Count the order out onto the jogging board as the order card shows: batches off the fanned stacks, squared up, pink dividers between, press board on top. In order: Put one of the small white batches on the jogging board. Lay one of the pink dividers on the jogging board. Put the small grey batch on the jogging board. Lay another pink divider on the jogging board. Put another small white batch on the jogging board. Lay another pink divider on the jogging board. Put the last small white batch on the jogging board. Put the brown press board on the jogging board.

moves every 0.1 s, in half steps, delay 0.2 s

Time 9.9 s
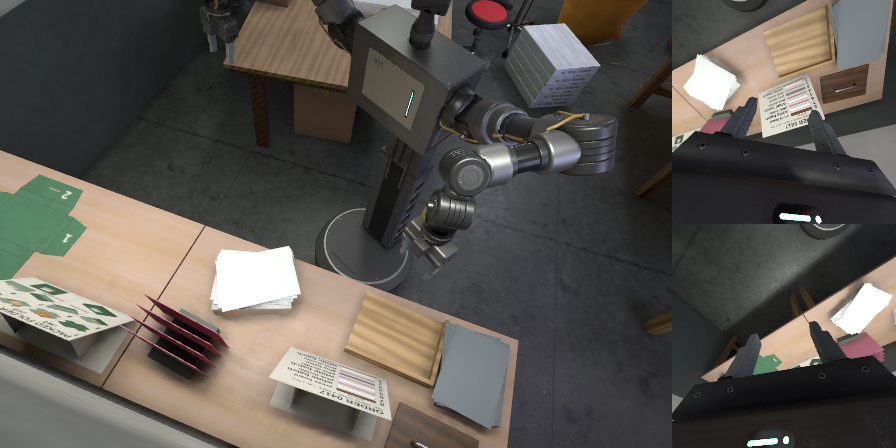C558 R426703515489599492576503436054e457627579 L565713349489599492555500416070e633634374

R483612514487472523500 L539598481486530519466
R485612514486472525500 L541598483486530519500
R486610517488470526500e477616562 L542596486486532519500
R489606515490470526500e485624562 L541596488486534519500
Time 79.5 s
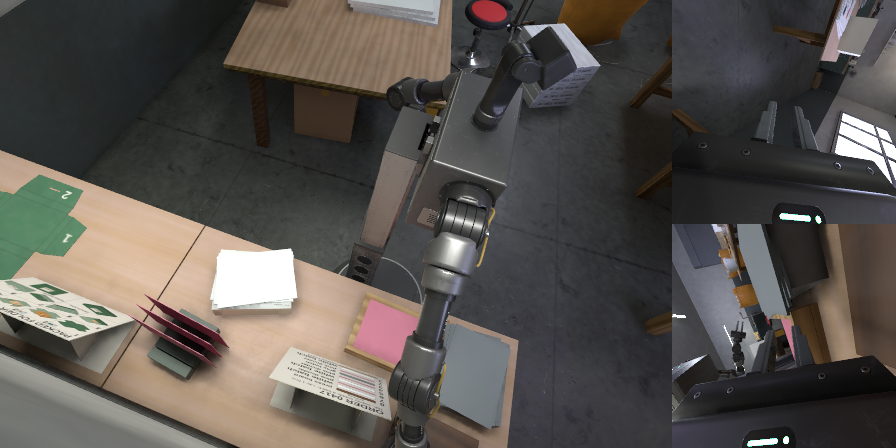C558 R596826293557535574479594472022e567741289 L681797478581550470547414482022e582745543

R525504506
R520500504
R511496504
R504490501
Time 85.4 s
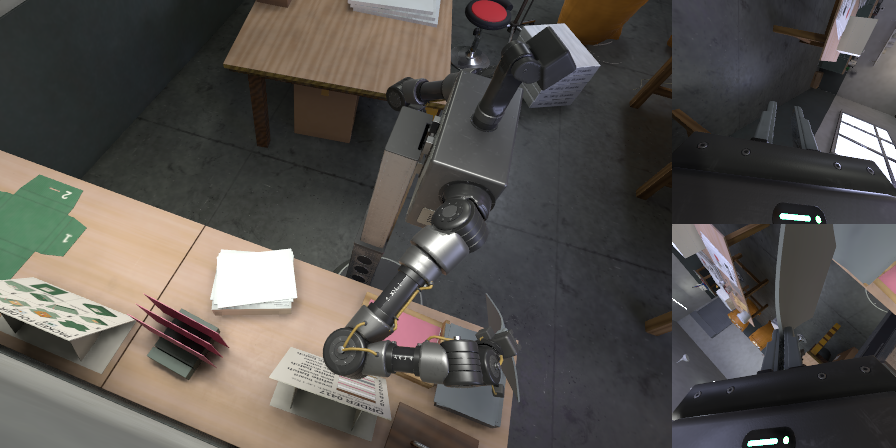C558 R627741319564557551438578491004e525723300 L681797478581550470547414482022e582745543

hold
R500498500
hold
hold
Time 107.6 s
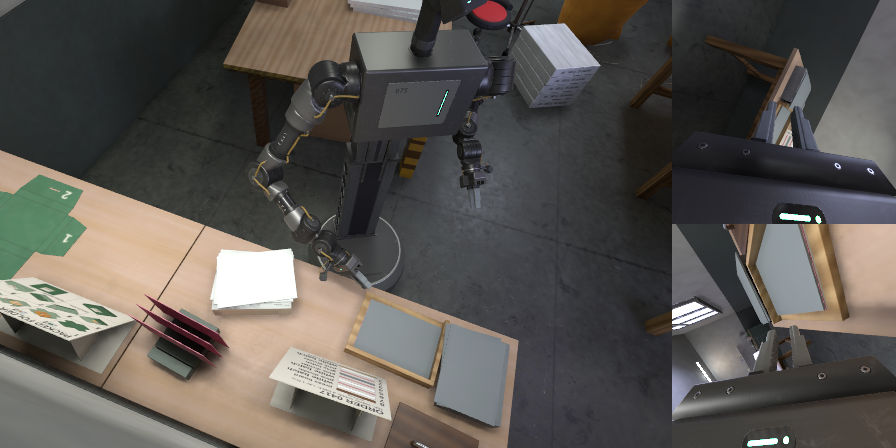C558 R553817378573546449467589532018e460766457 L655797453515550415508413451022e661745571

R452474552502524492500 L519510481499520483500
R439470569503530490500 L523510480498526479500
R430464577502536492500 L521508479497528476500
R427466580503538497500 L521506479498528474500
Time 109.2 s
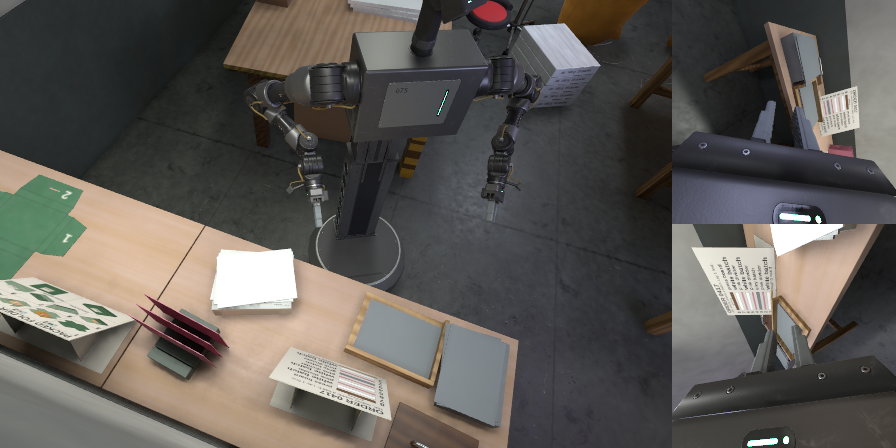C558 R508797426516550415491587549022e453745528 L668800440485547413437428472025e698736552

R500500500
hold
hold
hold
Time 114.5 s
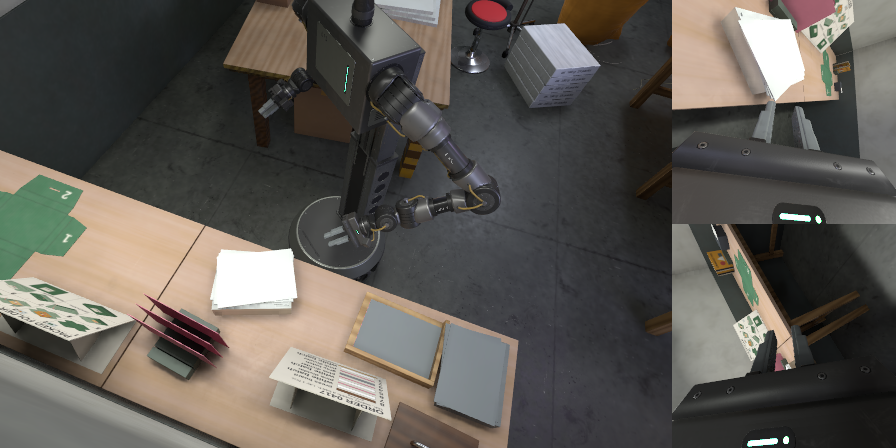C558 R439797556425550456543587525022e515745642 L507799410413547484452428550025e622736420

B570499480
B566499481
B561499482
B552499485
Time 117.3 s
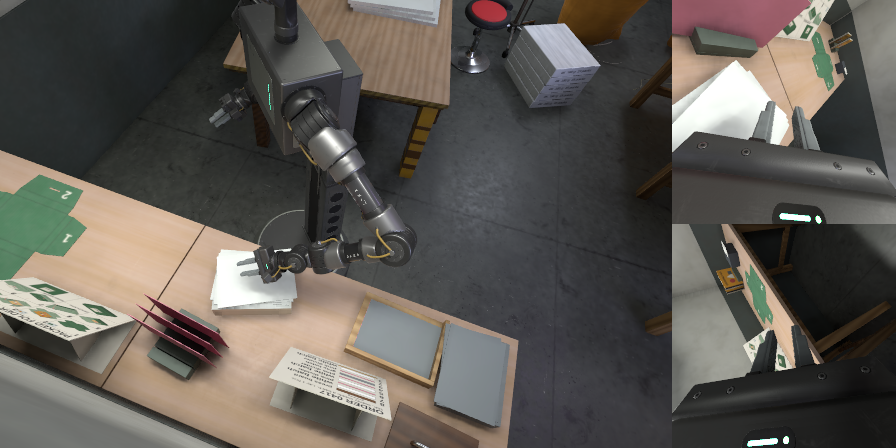C558 R397797542422550464546586521022e482745620 L442797380413549507473442577025e557730373

L465476445476532495500
L466474441478532495500
L467474437478532497500
L472474435478530497500
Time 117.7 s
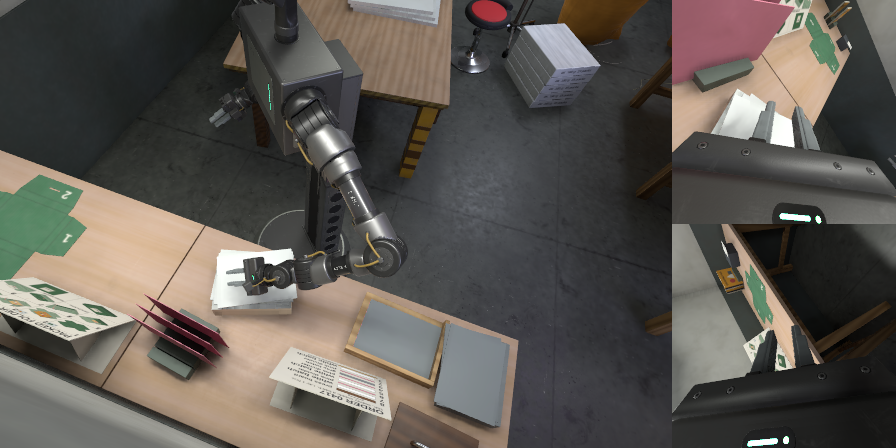C558 R397797542422550464546586521022e482745620 L436793370417553516488455588025e547722361

L477474432478528495500
L483474426478528495500
L488476423476530495500
L496480417476532497500
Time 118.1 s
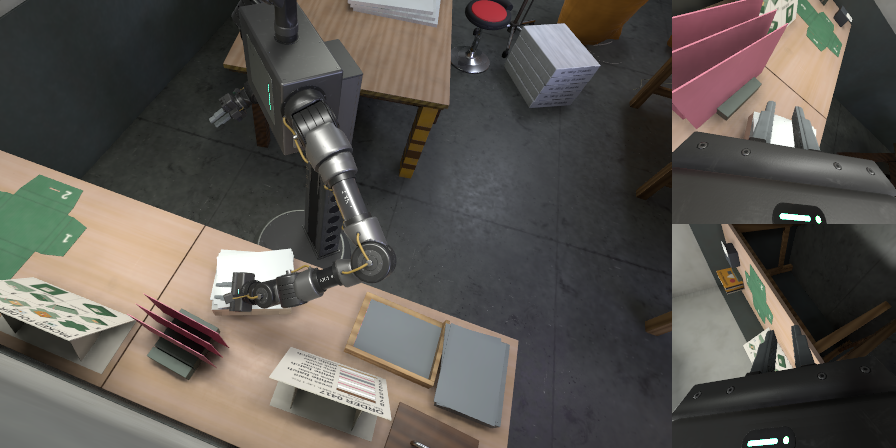C558 R397797542422550464546587521022e482745620 L431788354423559525509471595025e539716354

L506486418476530495500
L519492418478530495500
L532498424478530495500
L541506429480528496500
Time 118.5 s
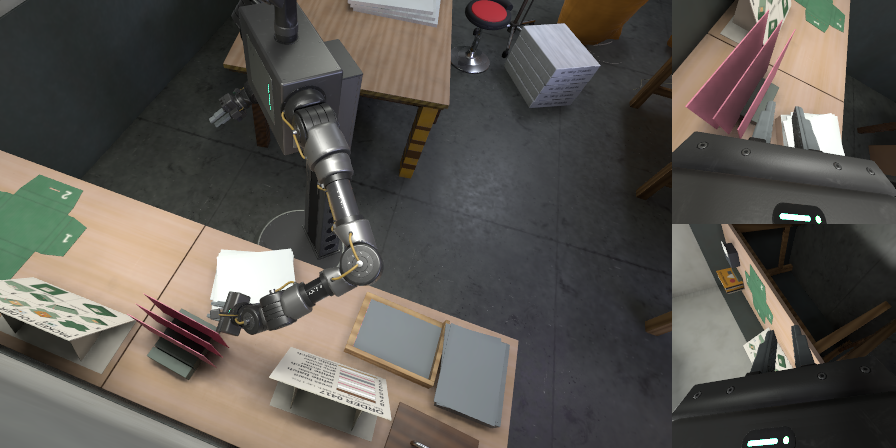C558 R397797542422550464546586521022e482745620 L432785340430565530526484595025e530713349

L544510438482524497500
L536510457486518498500
L526508477490510499500
L513504491494504498500
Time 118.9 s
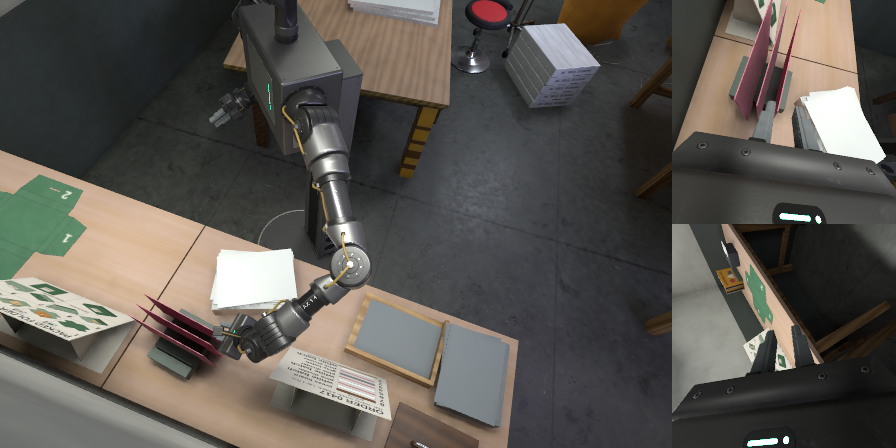C558 R397797542422550464546586521022e482745620 L441787327437570533543496590025e525711347

hold
L500500500
hold
hold
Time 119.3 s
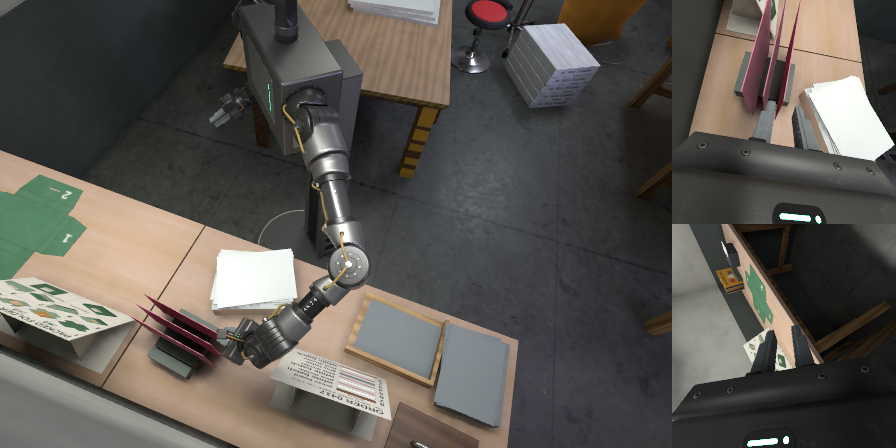C558 R397797542422550464546587521022e482745620 L442787326437571533544497590025e524711347

hold
L495506503
L489514507
L479526512
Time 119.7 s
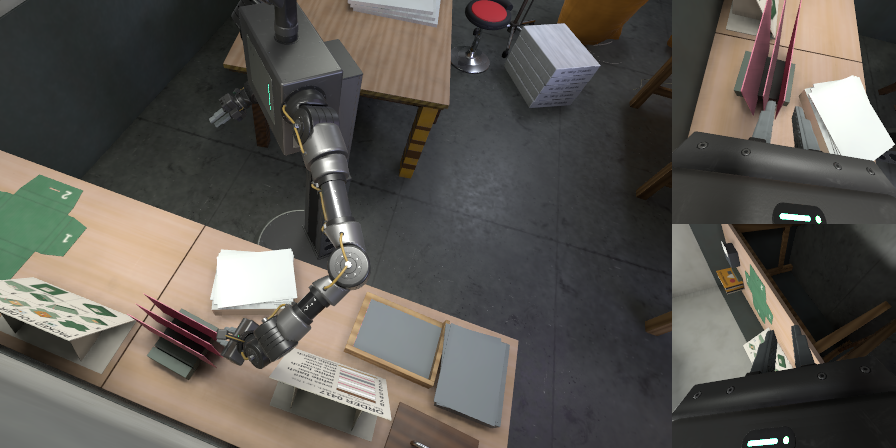C558 R397797542422550464546586521022e482745620 L441787326437571533544497590025e524711347

L472534515
L467538519
L467540519
L469536518
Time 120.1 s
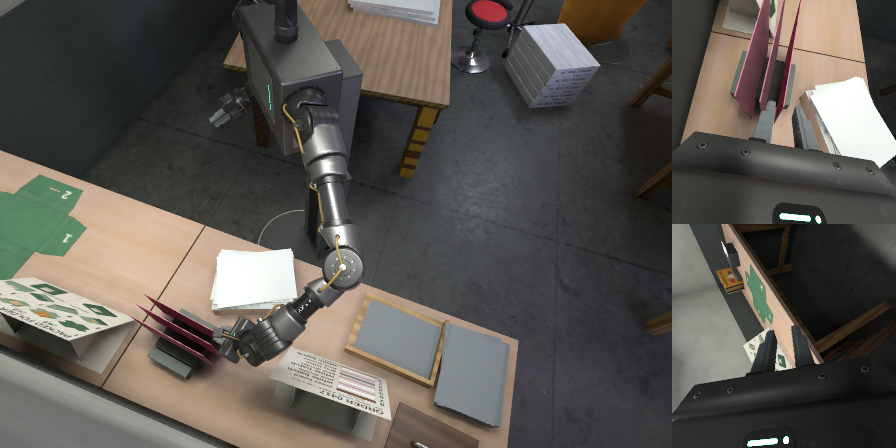C558 R397797542422550464546586521022e482745620 L437794329437571533544497590025e520717348

L475528513
L482518509
L490512505
hold
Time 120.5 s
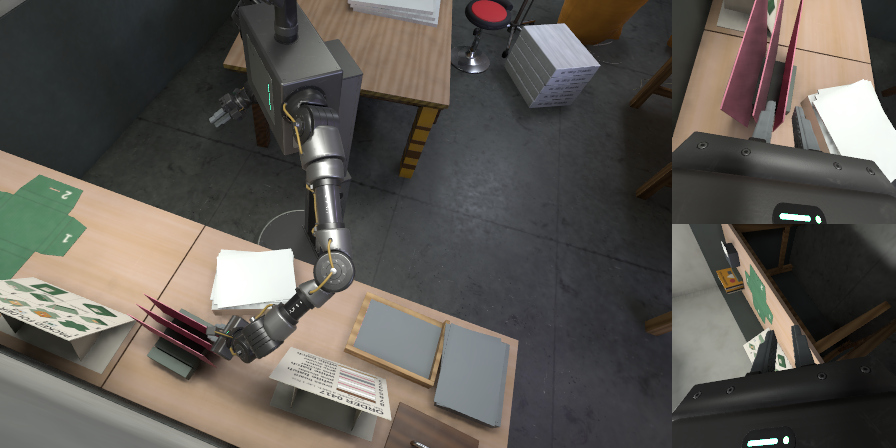C558 R397797542422550464546586521022e482745620 L431800332437571533544497590025e516722349

hold
hold
L500500500500500500475
hold
hold
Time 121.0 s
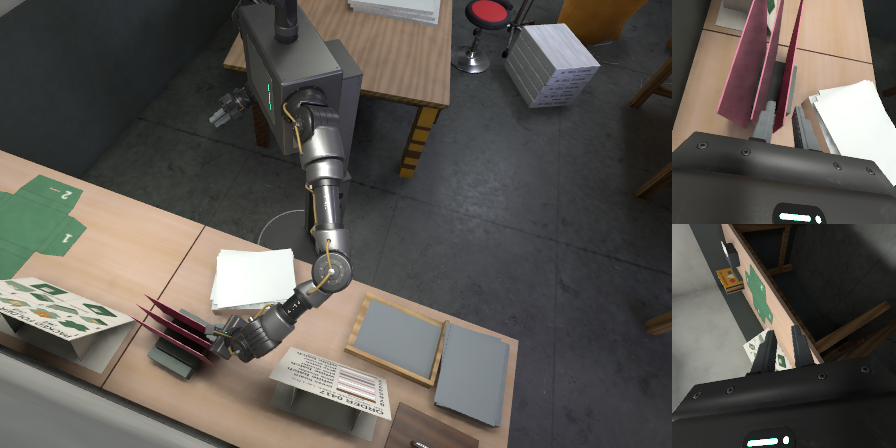C558 R397797542422550464546586521022e482745620 L431800332437571533544497590022e515722349

hold
hold
hold
hold
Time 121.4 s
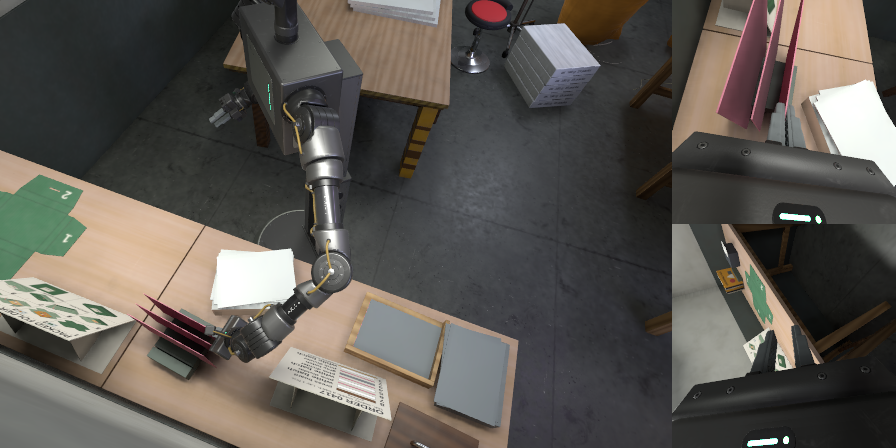C558 R397797542422550464546586521022e482745620 L431801332437571533543497590001e515722349

hold
L499490502
L499480502
L500460500
L501444503
L504428508
L505424516502500501500
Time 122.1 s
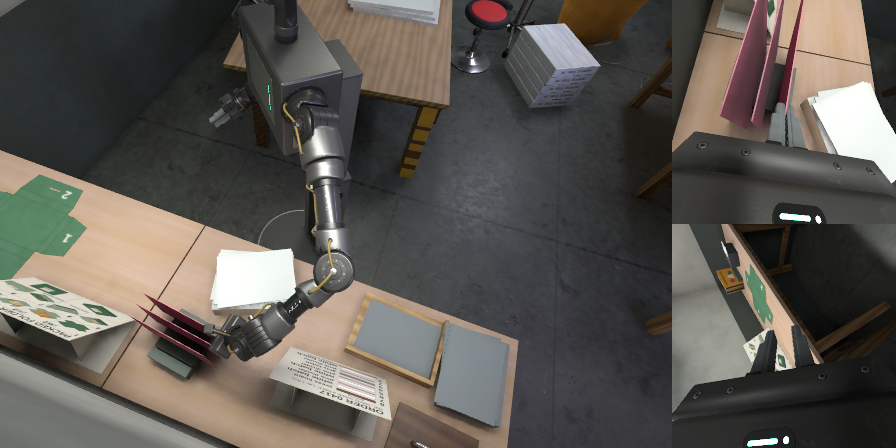C558 R397797542422550464546586521022e482745620 L431795332438571532543497590001e518718348

L501424530503498503500
L491434541506496508500
L468456555510492516500
L448474566514490521500e521522513
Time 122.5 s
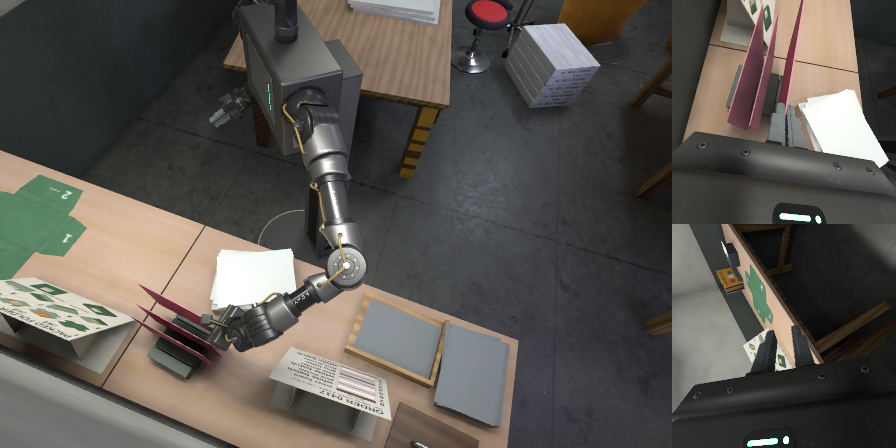C558 R397797542421550464546586521022e482745620 L431781336437570532542497591001e526709347

L434488578519486527500e514546517
L432490586520484529500e514558523
L438484594522484530500
L449476597522486530500
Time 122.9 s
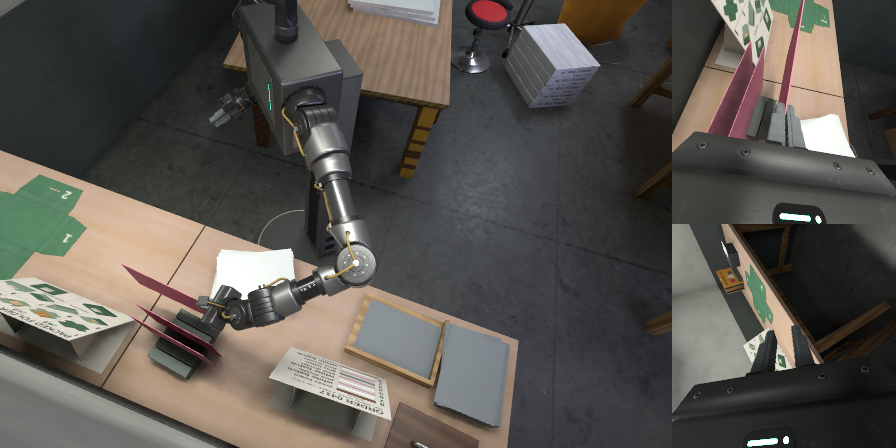C558 R397797542422550464546586521022e482745620 L421776350424557533535493593001e529716350

L459466600522486530500
L463460600522486530500
L469456593521488527500
L477458583520490525500
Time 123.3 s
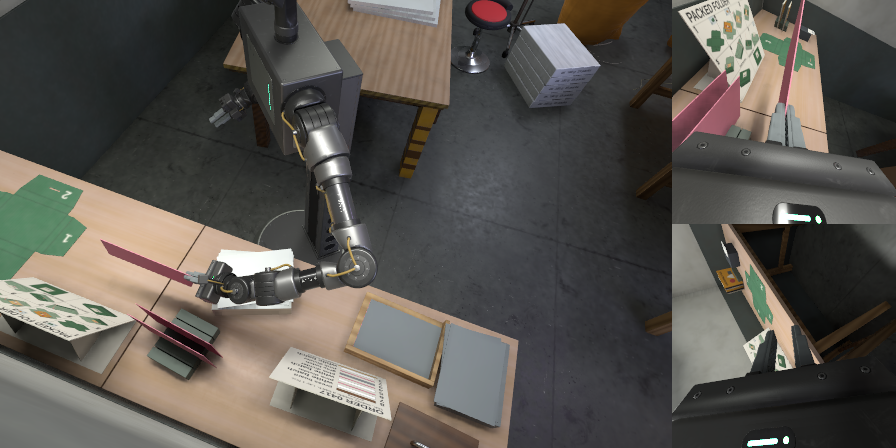C558 R397797542422550464546586521022e482745620 L410770370412535531528485595001e533728357

L485466562515492519500
L490476539509494513500
L494486519
L498496508503500503500
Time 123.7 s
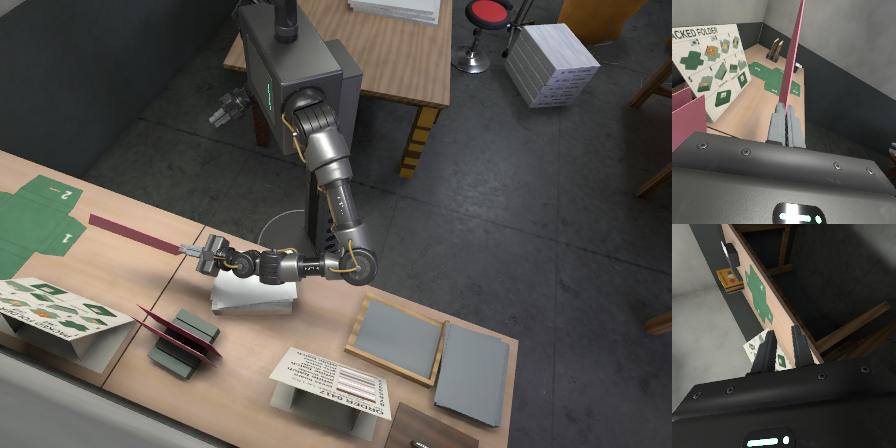C558 R397797542422550464546586521022e482745620 L406763384406518527523478595001e534738363

L500500500
hold
hold
B500500503
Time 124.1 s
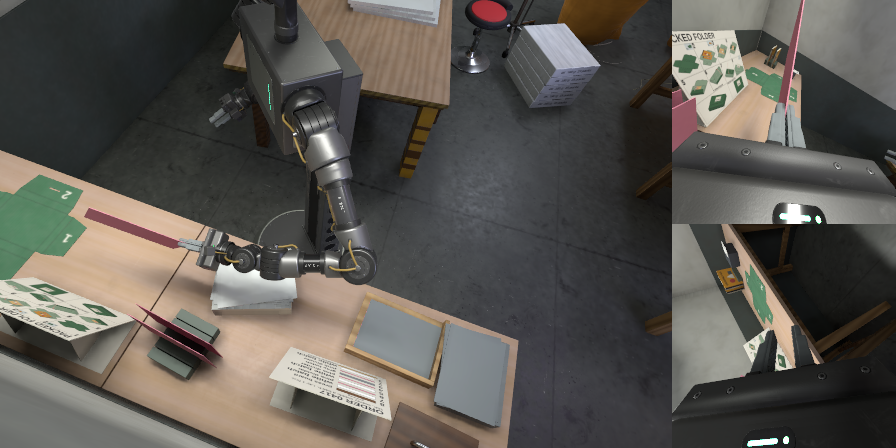C558 R397797542422550464546586521022e482745620 L406762386405516527523477594001e534739364

B500500513
B500500528
L503500499 B500500543
R501500498 B500500555
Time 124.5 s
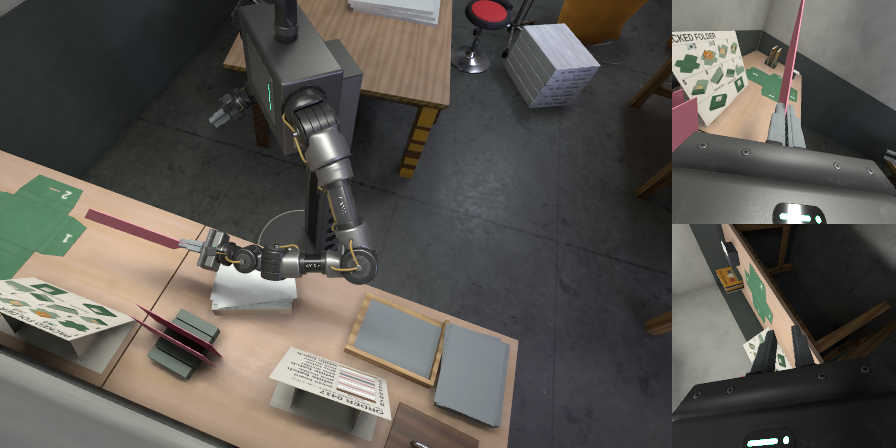C558 R396797539423550461545586522022e478745619 L410762383404516524520477595001e539739365

L504500499 B500500565
R501500498 B500500572
L502498501 B500500578
B500500579
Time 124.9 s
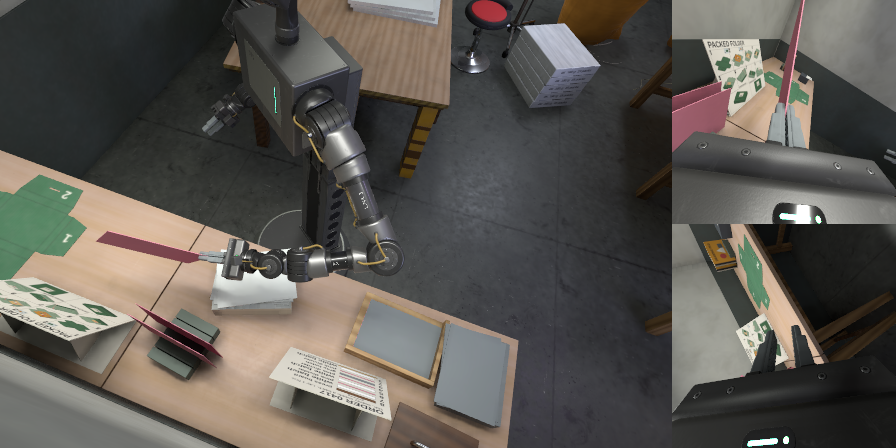C558 R392797524429550450541586529022e458746615 L429762373402516510506477597001e562739376

B500500577
L500500500 B500500572
B500500564
B500500552
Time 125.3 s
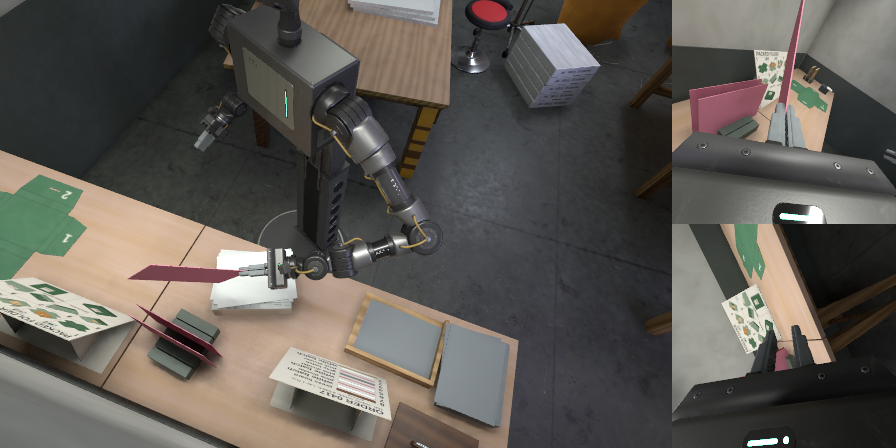C558 R389797502442550436534586537022e434746606 L459762362402516488484477596001e588738395

B500500541
B500500526
R499500502 L496500501 B499500511
B491500502
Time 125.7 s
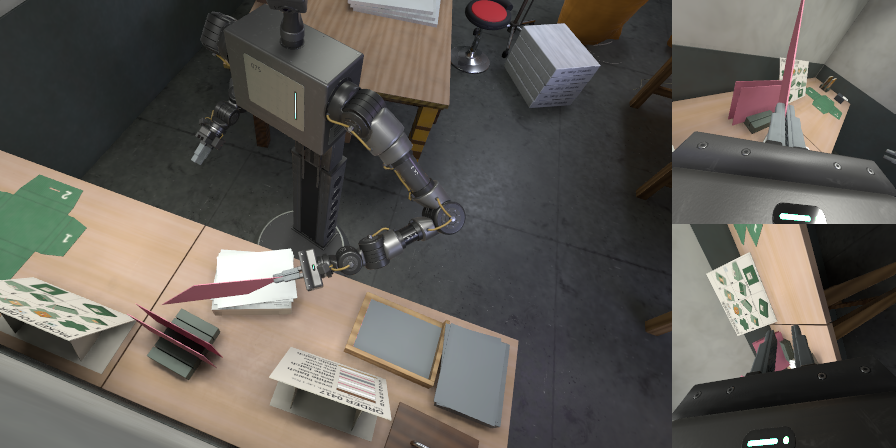C558 R390797487452550428528586542022e421746598 L480762359405516473470477593001e601739408

B477500499
L503496505 B461500500
L507492511497500501500 B449500500
B444500500
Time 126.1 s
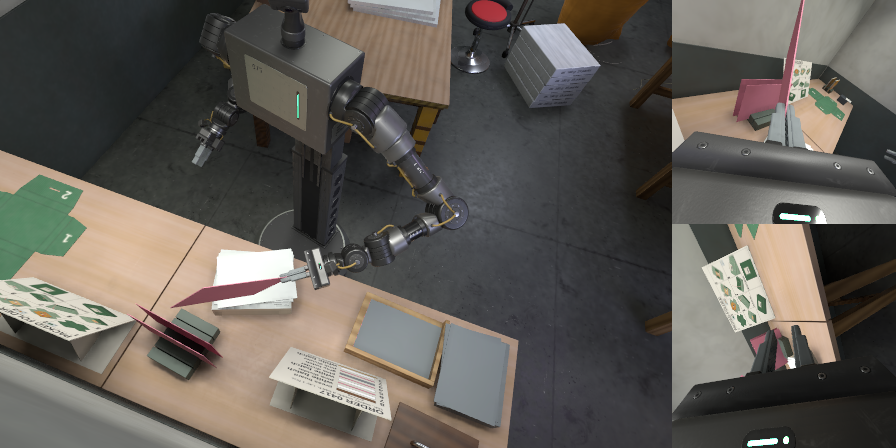C558 R393798491453551428528586542022e426746605 L482763363405516473470476592001e605739415

B445500500
B453500500
R494502494 B467500500
B484500499
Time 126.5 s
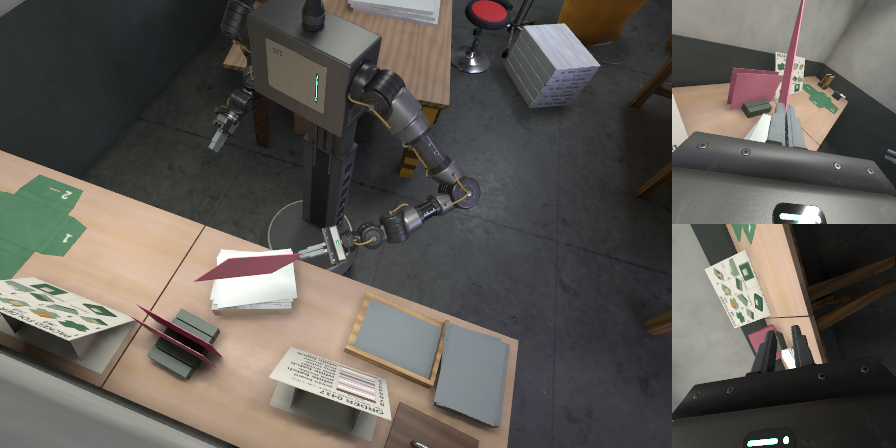C558 R408797513453550427528587541022e438745623 L497761385405515473470477593001e617739433

B492500491
B490500476
L496502499 B482501457
R503498509 L500496508 B475501443
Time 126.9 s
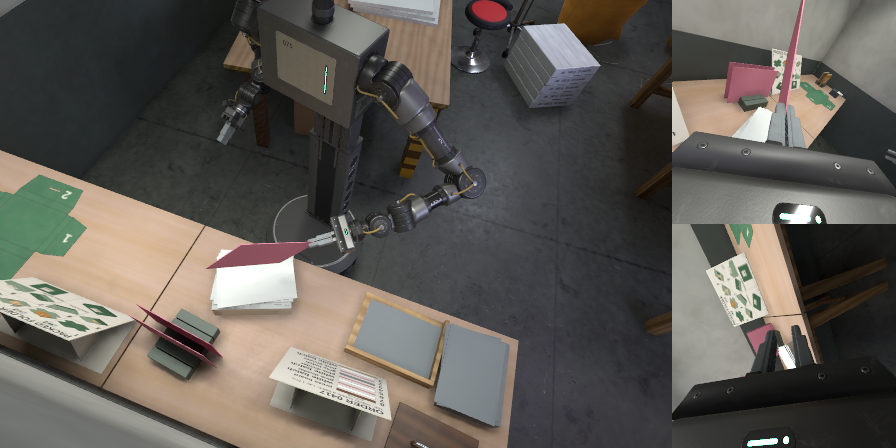C558 R409797519451550429529586541022e443745630 L495762388404516475472477593001e618739435

B470502435
L502494507 B470502434
B473502439
B479501453
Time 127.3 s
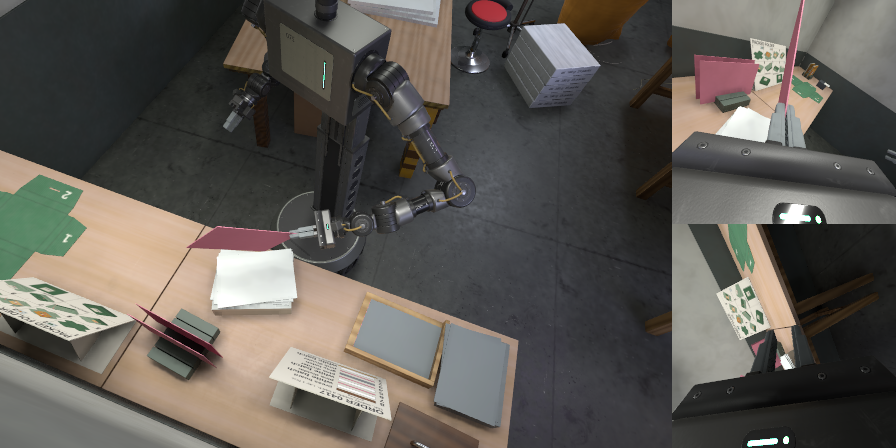C558 R415797543441550437535587536022e469745649 L480761401402516490487477596001e606739426

L498504493 B486501470
B494500488
R497500497 L503500499
hold
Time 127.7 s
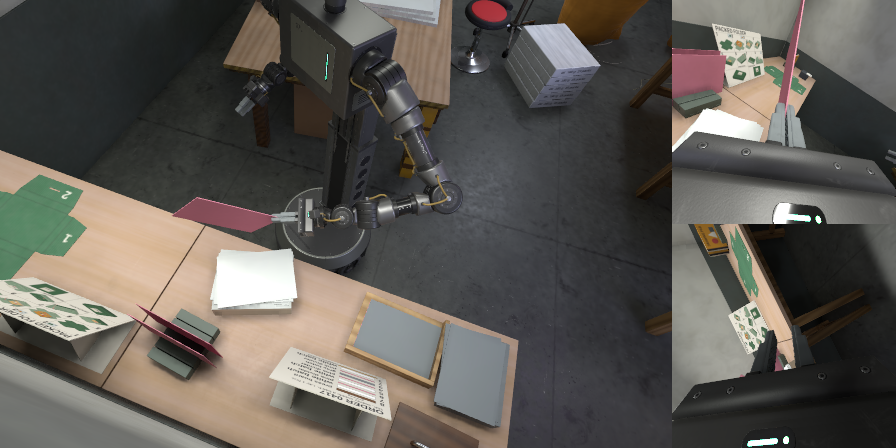C558 R422797560433550445539587532022e484745657 L470762411401516502498477597001e599739422

hold
hold
R502500501
hold
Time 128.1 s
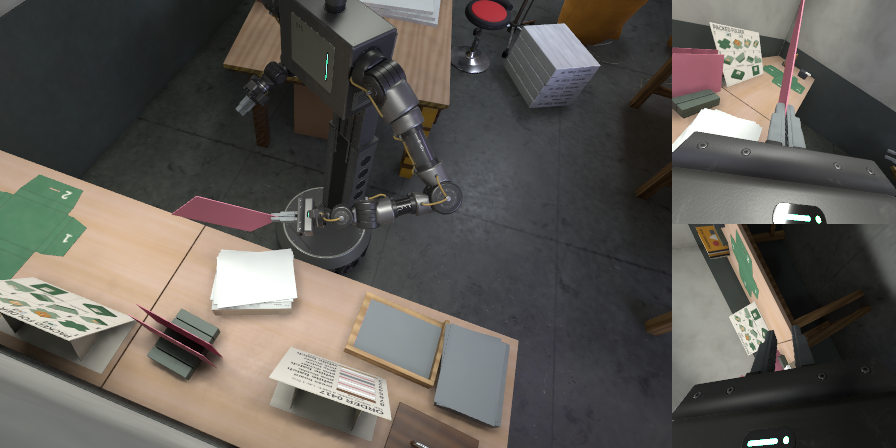C558 R421797559434550445539586532022e483745657 L470762411401516502498477597001e600739423

hold
hold
L504502495501496503500
L509502492505490506500
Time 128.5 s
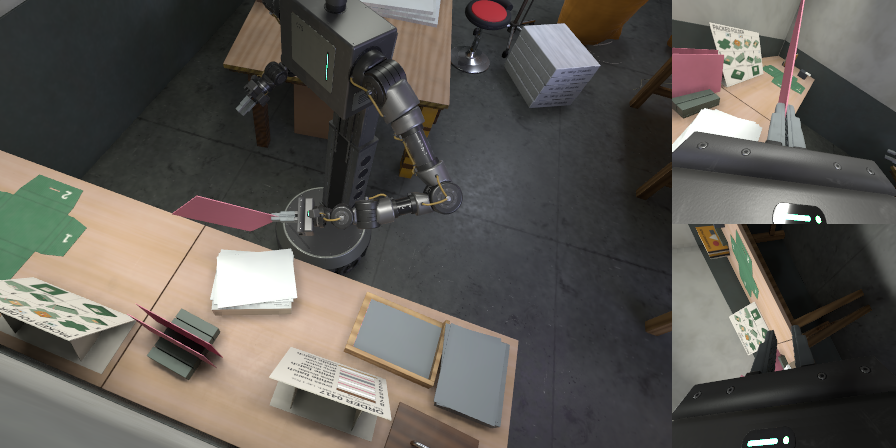C558 R422797559433550445539586532022e484745656 L470762411401516502498477597001e600739422

L515504486508484509500
L519506479509478511500
L525510472511470512500
L527512468514466515500
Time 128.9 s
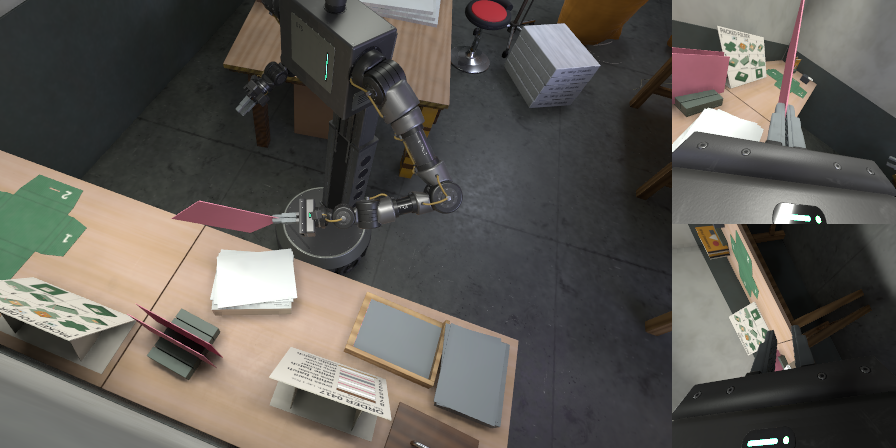C558 R422797559433550445539586532022e484745656 L472762409401512495492473596001e602742427

L528510469514466515500
L528510469514466515500
L530510472514466515500
L530512472514466517500
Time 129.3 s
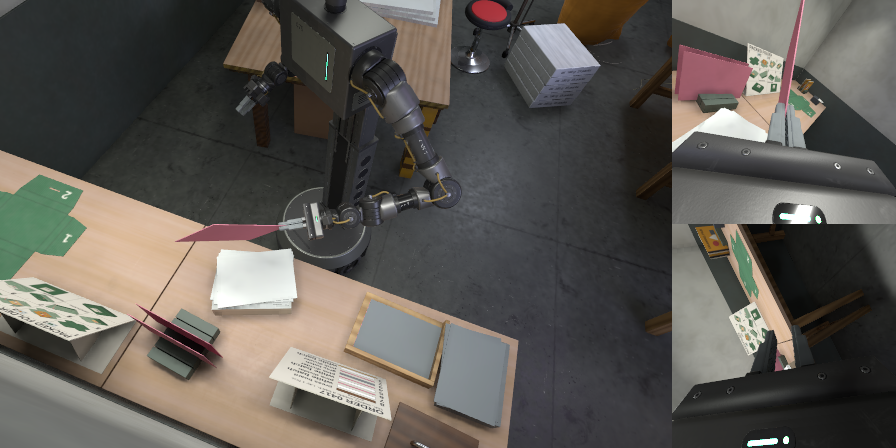C558 R422797559433550445539586532022e484745656 L478765402405504470471462588001e604750439

L529510473512466516500
L530512476514466517500
L533512475514466517500
L537514476514466517500
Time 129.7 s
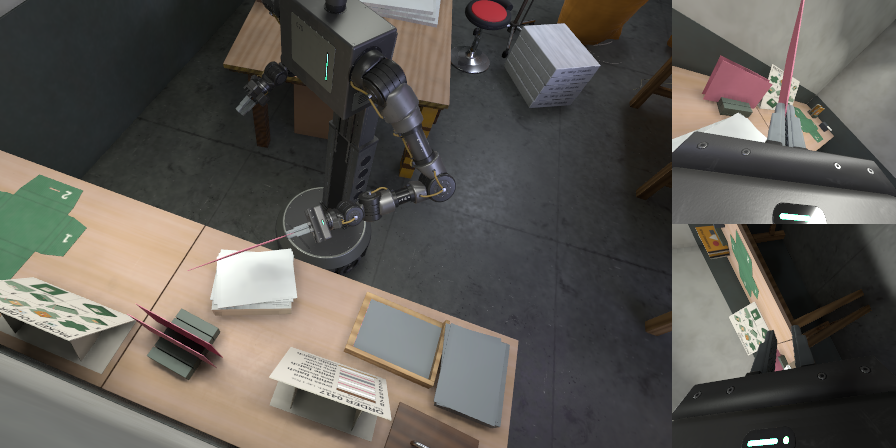C558 R422797559433550445539586532022e484745656 L484767397413498451458451577001e603759453

L539514476512466514500
L540514479512466514500
L542516479514466517500
L546518481514466517500
